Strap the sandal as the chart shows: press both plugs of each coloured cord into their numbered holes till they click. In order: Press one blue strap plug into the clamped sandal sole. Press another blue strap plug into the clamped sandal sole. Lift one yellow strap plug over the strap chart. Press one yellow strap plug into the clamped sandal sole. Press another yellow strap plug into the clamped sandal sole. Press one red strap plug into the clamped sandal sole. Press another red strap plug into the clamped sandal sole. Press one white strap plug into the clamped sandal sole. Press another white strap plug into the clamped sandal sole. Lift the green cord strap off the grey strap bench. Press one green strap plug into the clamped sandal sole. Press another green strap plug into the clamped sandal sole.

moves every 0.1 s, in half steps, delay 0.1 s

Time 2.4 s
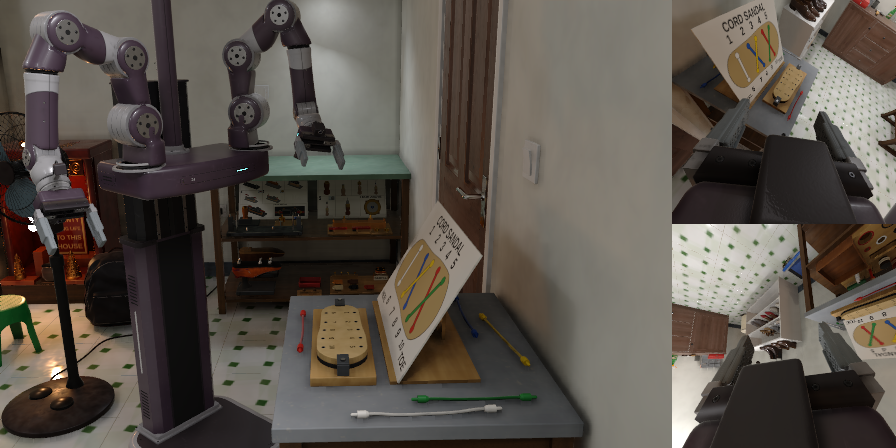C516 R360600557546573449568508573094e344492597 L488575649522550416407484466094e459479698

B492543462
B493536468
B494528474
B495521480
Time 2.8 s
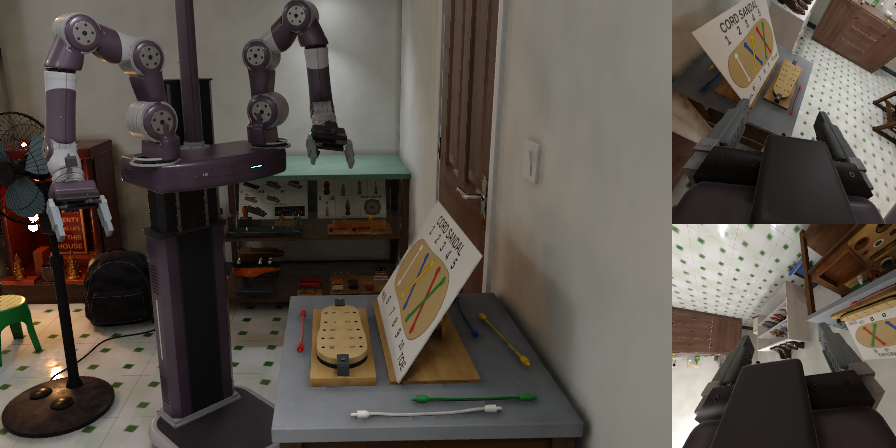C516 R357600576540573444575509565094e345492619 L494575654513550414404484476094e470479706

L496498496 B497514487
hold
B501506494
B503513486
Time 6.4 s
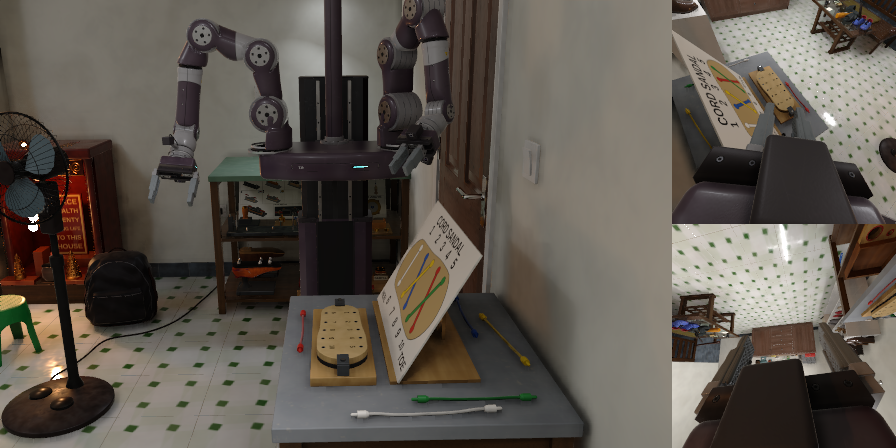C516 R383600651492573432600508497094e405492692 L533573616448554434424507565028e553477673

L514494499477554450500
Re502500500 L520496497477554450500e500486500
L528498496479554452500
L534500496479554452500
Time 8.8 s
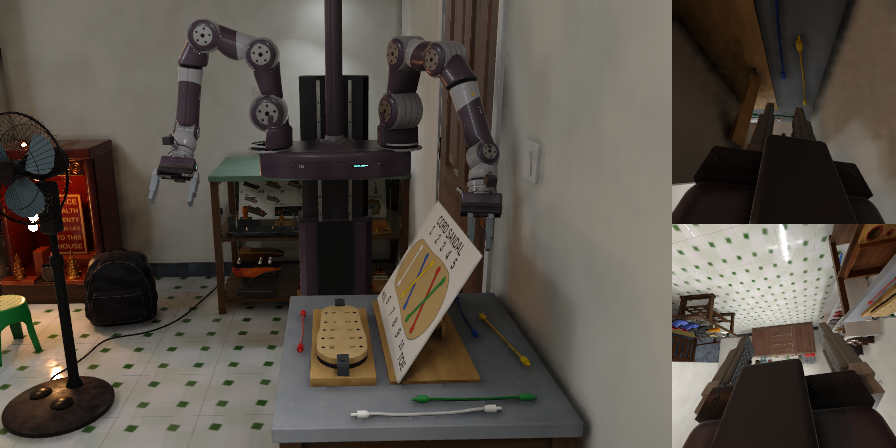C516 R383600651492573432600508498094e405492692 L580619590491587452598500481028e565509653

L488600449
L482598449
L480590448
L479578450
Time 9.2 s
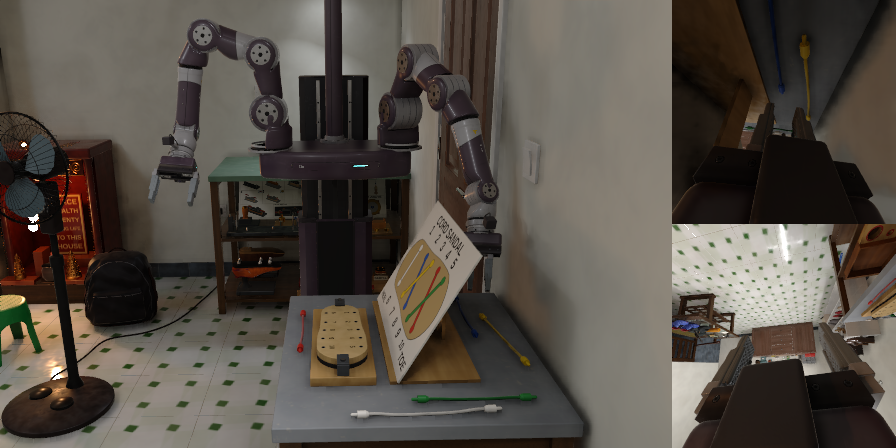C516 R383600651492573432600508498094e405492692 L577640579491587452598500481028e566529642

L485556461
L490534475
L495514490
hold
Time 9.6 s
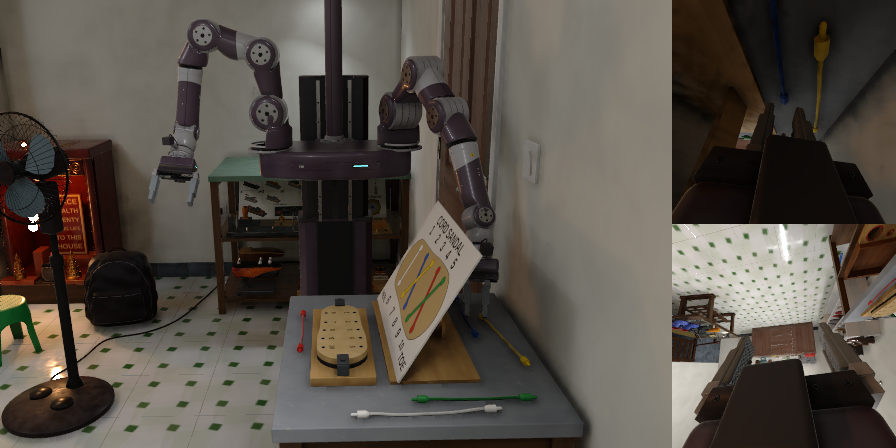C516 R383600650492573432600508498094e405492692 L574651572491587452598500481028e565543636

hold
hold
hold
hold
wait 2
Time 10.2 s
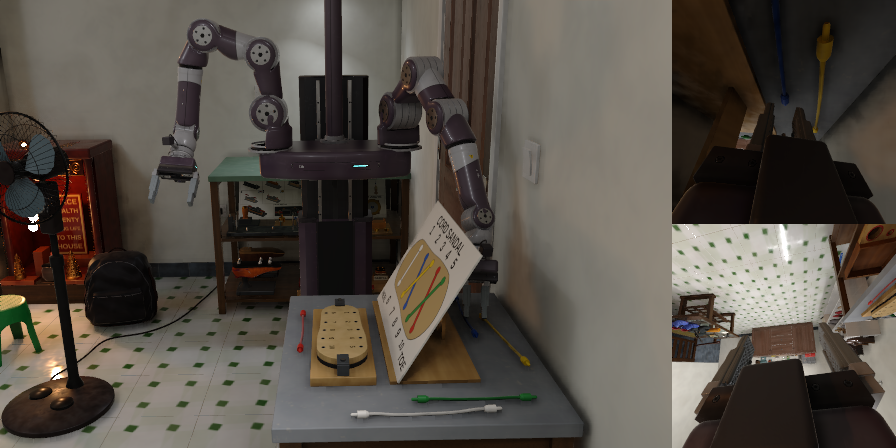C516 R383600651492573432600508497094e405492692 L574651572491587451598500482028e565544636

hold
L500504500
L500510496
L498520494
L498526494
L500528498
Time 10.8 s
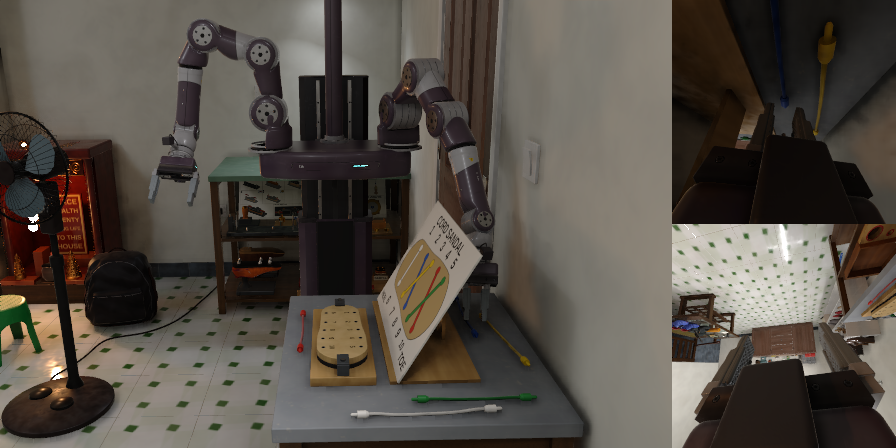C516 R383600651492573432600508498094e405492692 L574654571491587451598500482028e565546635

L500524500
L500516502
L500510502
hold
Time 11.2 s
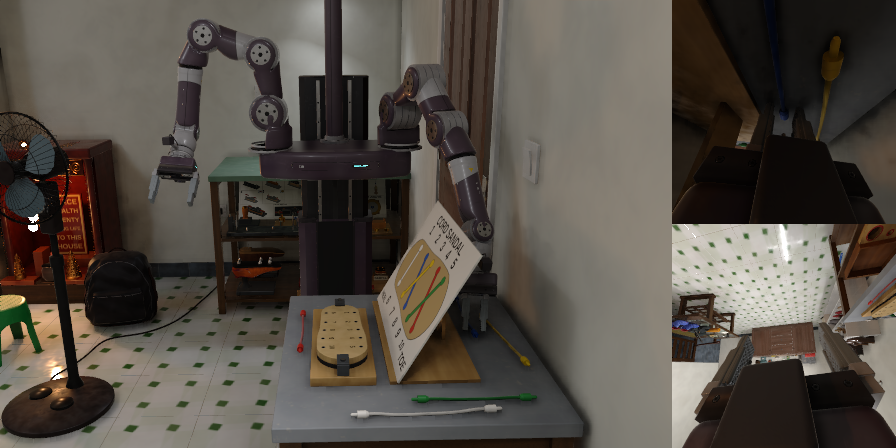C516 R383600651492573432600508498094e405492692 L574659571491587451598500482028e565551635

hold
hold
hold
L500502500500500500472
hold
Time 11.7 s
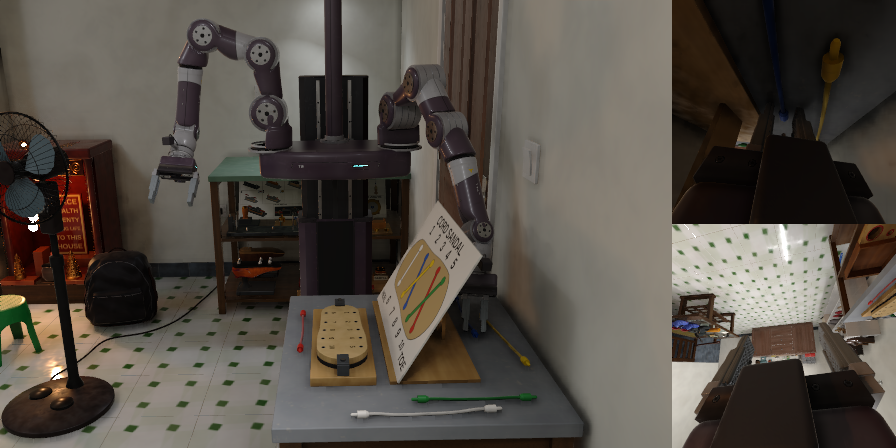C516 R383600651492573432600508498094e405492692 L574659571491587451598500482028e565552635

hold
hold
hold
hold
R502498500500500500460 L502496500
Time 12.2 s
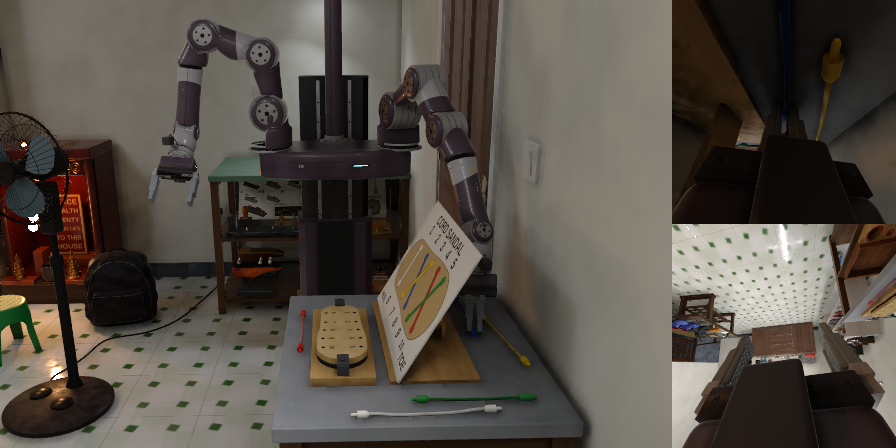C516 R383600651492573432600508498094e405492692 L574659571491587451598500482012e565552635

R502498500500500500460 L502486500
R502500500500496504460 L502472502
R504500498499490508480 L499460508
R506500494501478514500 L502462532
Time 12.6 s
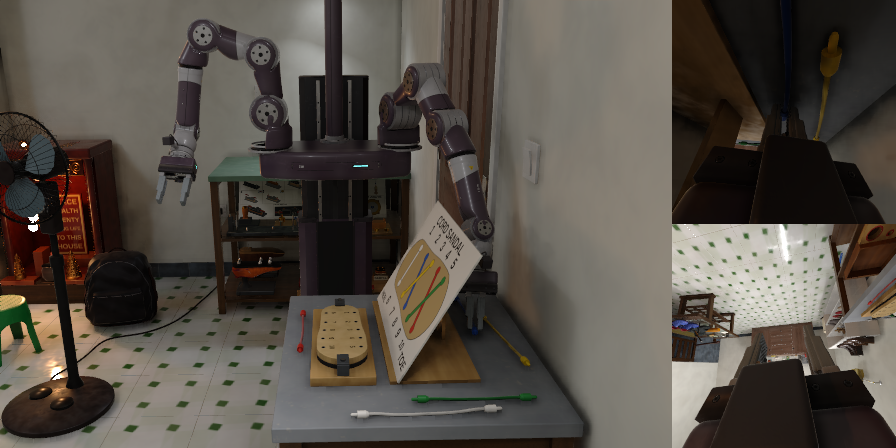C516 R383600650492573432600509498049e406492692 L574657571491587451598500482012e565549635

R513502489502468522500 L506468561
R519504481502458530500 L508472585
R526504476500452534500 L505470599
R530506468499448536500 L500470606
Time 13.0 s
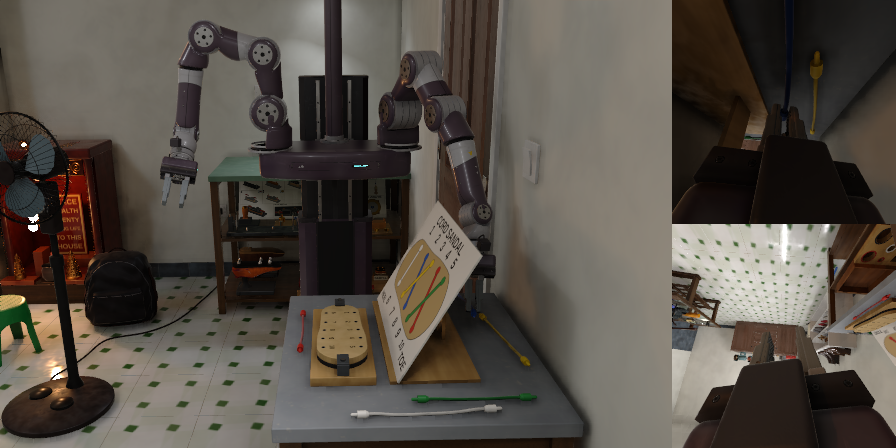C516 R385601648496573432595524520034e407493690 L575650581492587451598500482012e564541643

R535508462499448538500 L494468610
R539510457497448538500 L486468609
R543510453497448538500 L480466605502498502500
R548512447495448538500 L466466608505484508500
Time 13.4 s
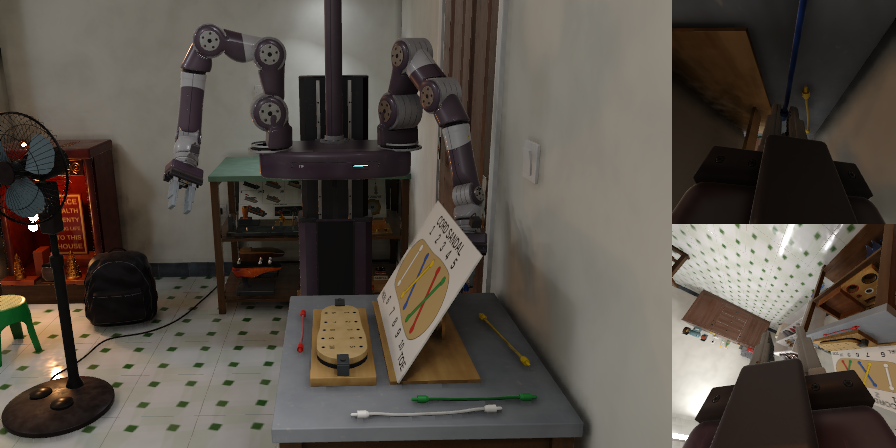C516 R393603639503572430568550554034e411497684 L573642605492586450598499483012e564526658

R552512444495448536500 L454462605509468517500
R554514440493448536500 L445456594510448523500
R557514436491448537500 L438450578510434527500
R559514434491448537500 L430448557508426531500
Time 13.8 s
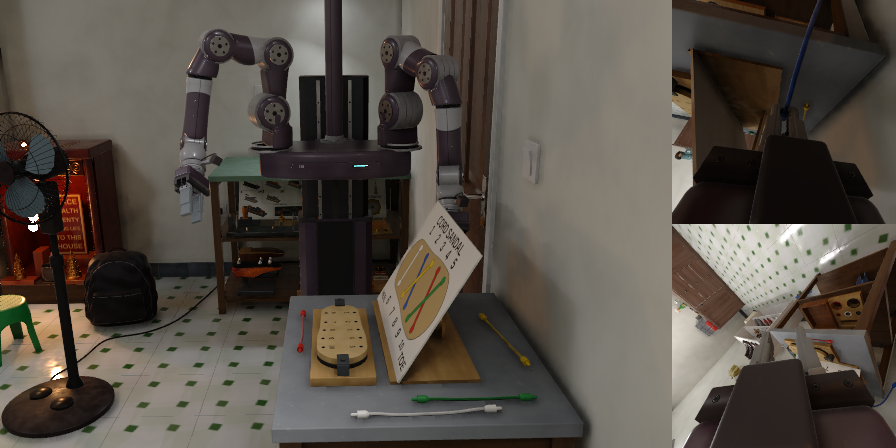C516 R403606628510571430534564569034e415500678 L566634623495587451600508505012e561516663

R561514434491450535500 L423446539504424530500
R561516434489450535500 L418444520500424530500
R561516434488452533500 L418446502496424530500
R561516434488452533500 L415448480494424532500
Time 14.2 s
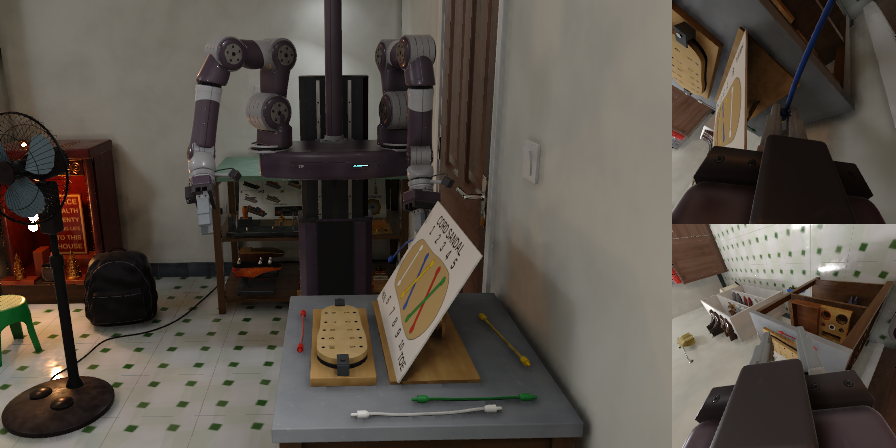C516 R415610614517570430490572569034e423505671 L550623631503588453579526555012e547503667

R559514434488454531500 L412450464490426531500
R559514434486454531500e515518485 L413454450488426533500e412460444
R561516434484454531500 L414458438484428533500
R559518432484454531500 L419468422481432535500
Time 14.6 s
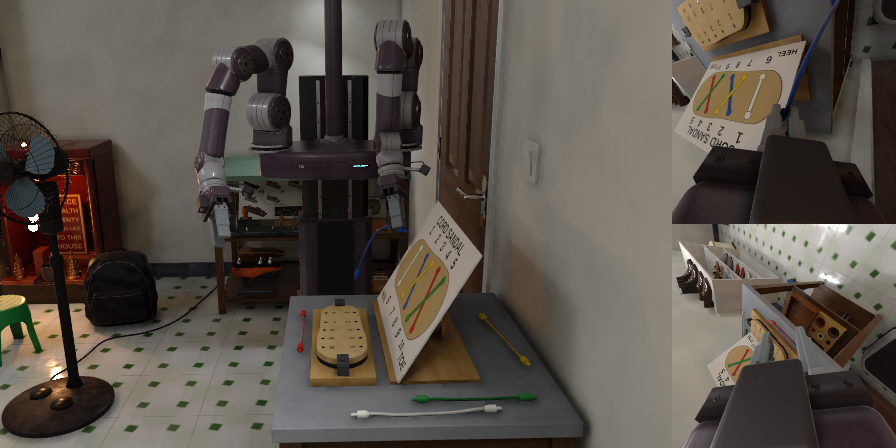C516 R428613601524568431452570552034e428511665 L533612625511586450533544584012e530494663

R559516432484454531500e502512420 L424470414479434535500e474498498
R561514436482454533500e505514424 L436474411477436536500
R561516436480454533500 L443480406475438538500e466516468
R561514434478452532500 L451488400473440540500
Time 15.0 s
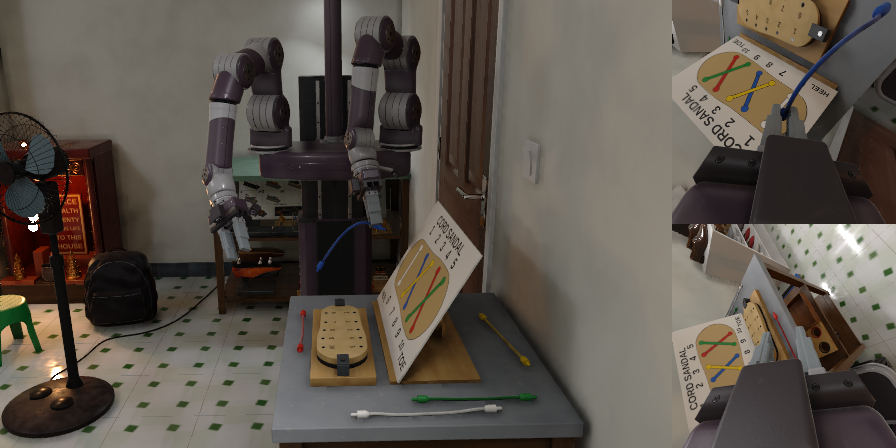C516 R440617586532566432424560523034e431516652 L518606607517582445480557579012e520494659

R559512436478450532500 L457494397471440542500
R556516440478452532500 L467502399471442542500
R554512442476452530500 L477504408469448544500
R550510447474452530500 L487506425471456540500
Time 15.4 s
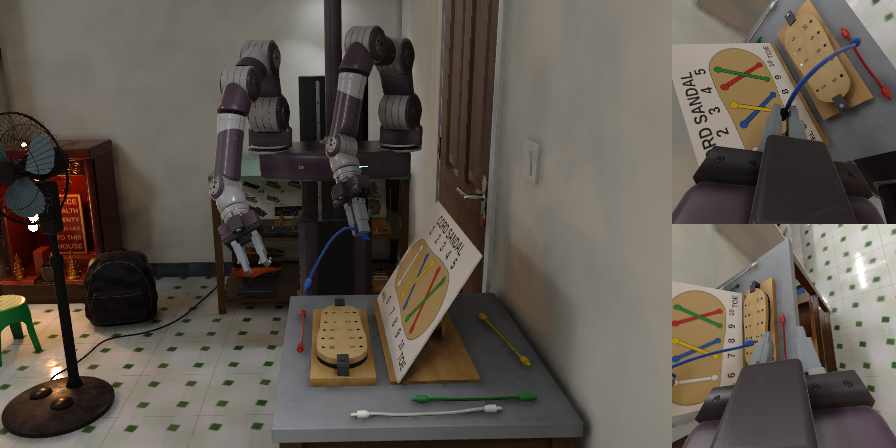C516 R452620573540564434410541485034e436524644 L509606586520576438434557548012e514500650

R546508451474452530500 L494508439475464536500
R541508457472454530500 L497508452482474527500
R537508459472454528500 L499508458489484517500
R533508464470454528500 L502508470493492508500
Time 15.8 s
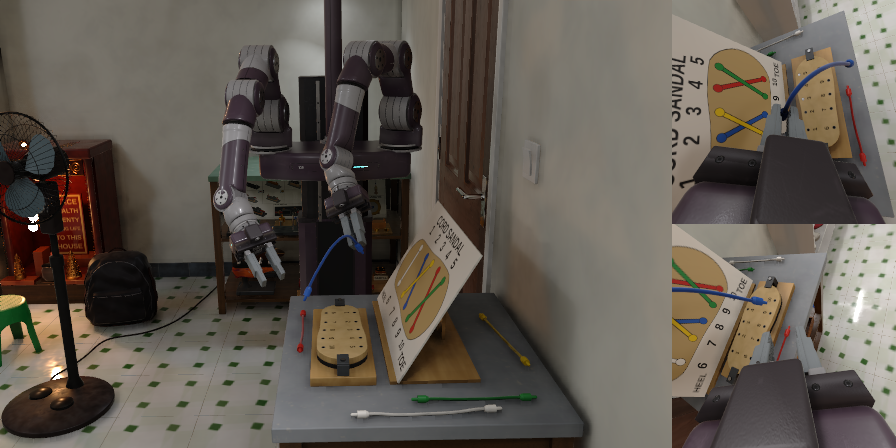C516 R462623562549561438415516449034e439532638 L507608572520569431412544518012e513509645

R528506470470454526500 L503506482
R522504479472460522500 L503502492
R515500485477468518500
R509500493485480513500
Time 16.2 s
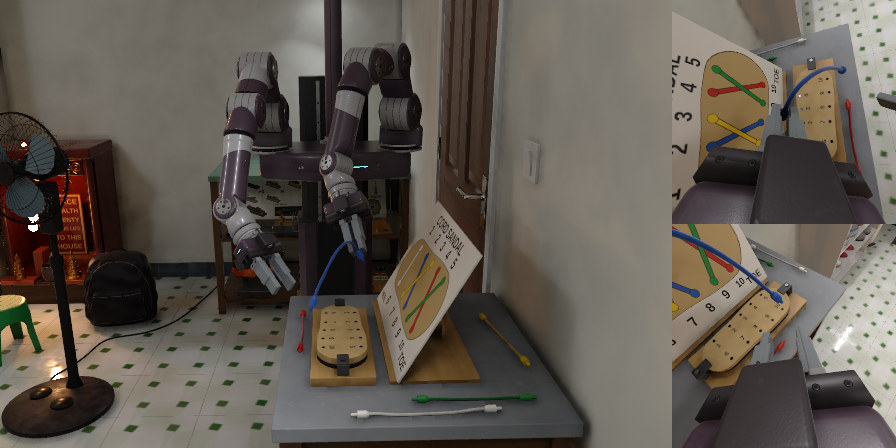C516 R468625556558558443436489424034e439539634 L507609567521568430410541513012e513512642

R506500496491488507500
R504498498496494504500
hold
hold
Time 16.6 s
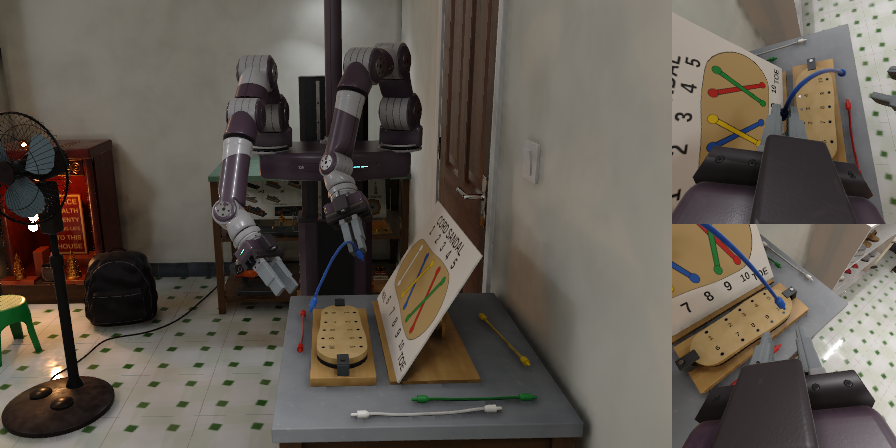C516 R470625554560558445446478419034e439541633 L507609567521568430410541514012e513512642

hold
hold
hold
R502496504 L502496504
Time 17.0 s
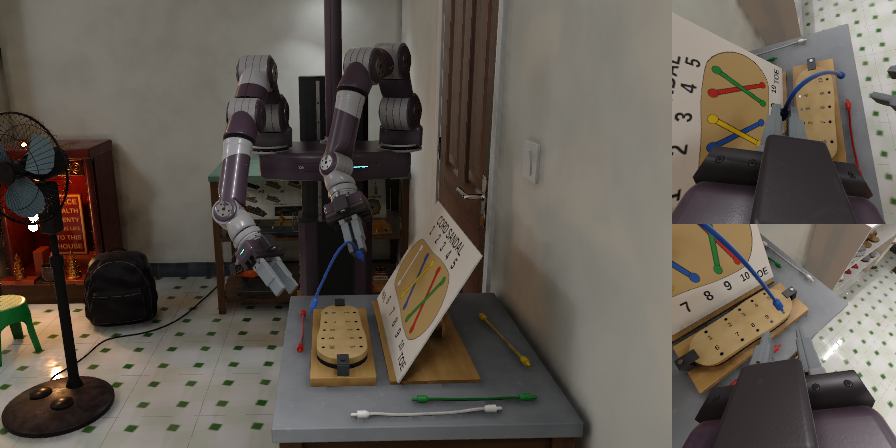C516 R470625554560558445446478419034e439541633 L507609567521568430410541514012e513512642

hold
hold
hold
hold
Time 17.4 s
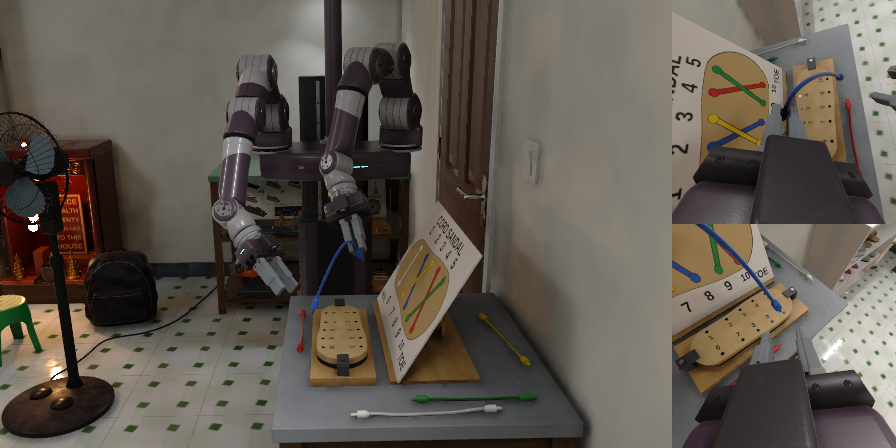C516 R470625554560558445446478419034e439541633 L507609567521568430410541514012e513512642

hold
hold
L502498502
hold
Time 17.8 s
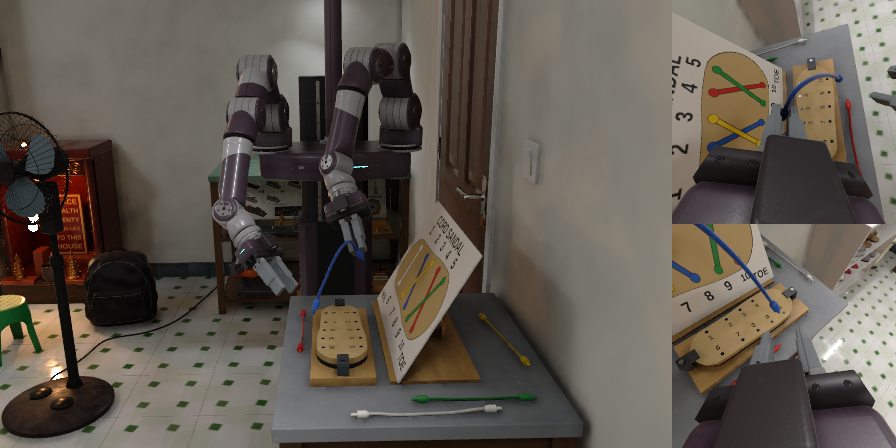C516 R470625554560558445446478419034e439541633 L507609567521568430410541514012e513512642

hold
hold
hold
hold
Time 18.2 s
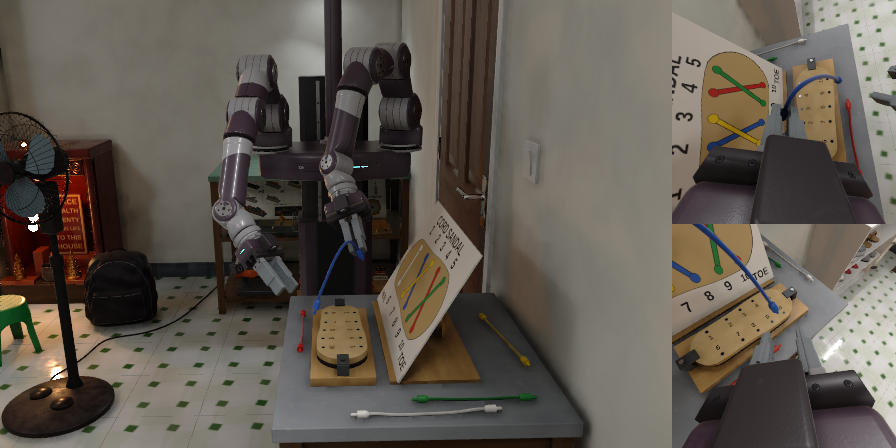C516 R470625554560558445446478419034e439541633 L508609567521568430410541514012e513512642

hold
hold
hold
hold
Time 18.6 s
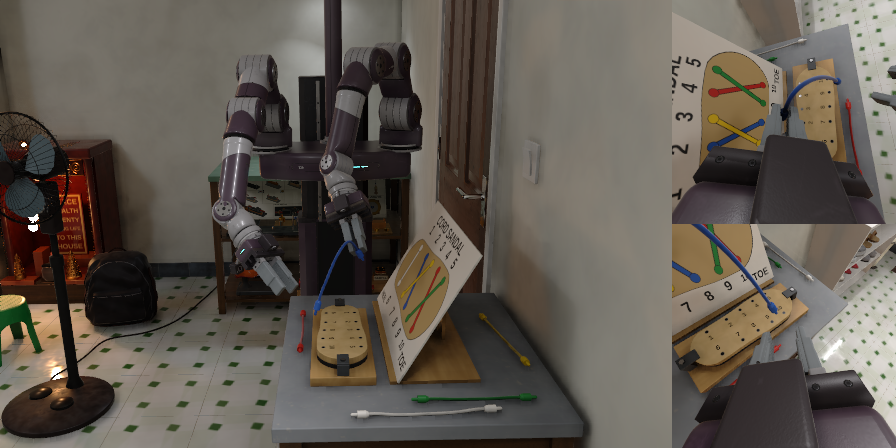C516 R470625554560558445446478419034e439541633 L508609567521568430410541514012e513512642

hold
hold
hold
hold
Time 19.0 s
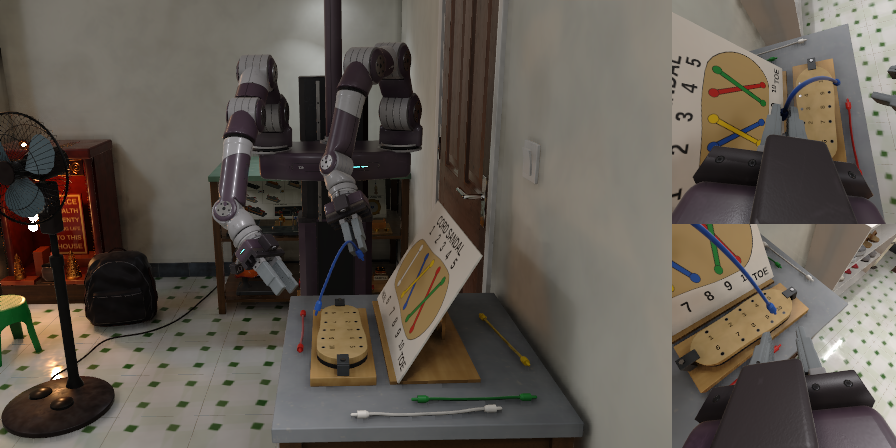C516 R470625554560558445446478419034e439541633 L508609567521568430410541514012e513512642

hold
hold
hold
hold
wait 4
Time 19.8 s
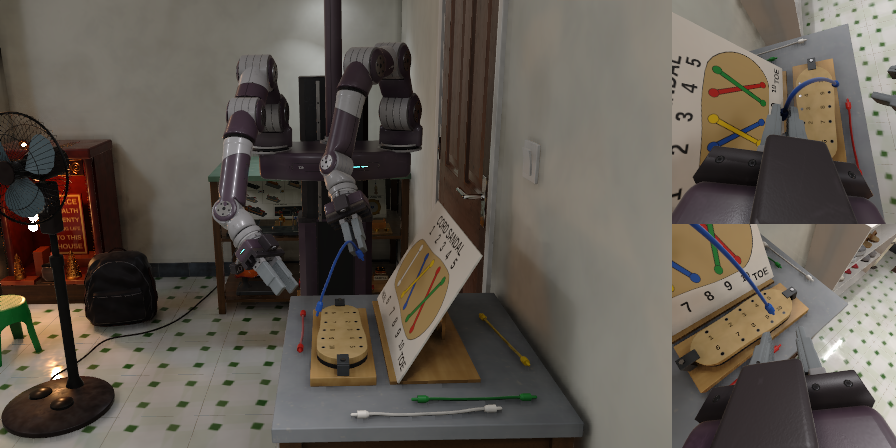C516 R470625554560558445446478419034e439541633 L508609567521568430410541514012e513512642

hold
hold
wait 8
R510498503498500500500
R518498503
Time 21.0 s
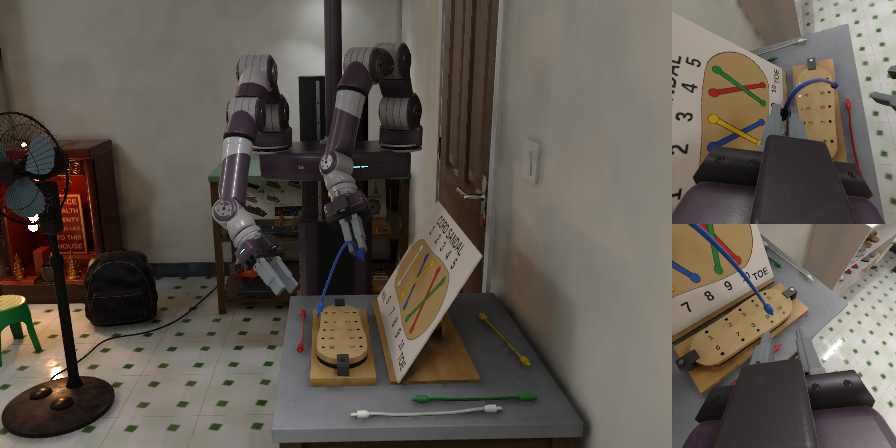C516 R470625554560558445446478419034e439541633 L508609567521568430410541514012e513512642

R532498504494498502500
R546498503488498505500 L502498502500500502500
R556502496481498507500
R561508490477496508500
